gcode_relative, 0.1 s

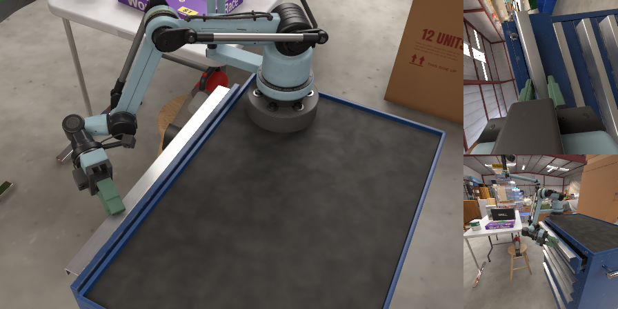R 389 -184 65, 51 82 -27, -10 -25 -96, 30. Camera 831 296 894, -61 -31 -73, -46 89 1

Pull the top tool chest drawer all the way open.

G91 G1 X0.0 Y0.0 Z0.0 A0.0 B0.0 C0.0 S45.0
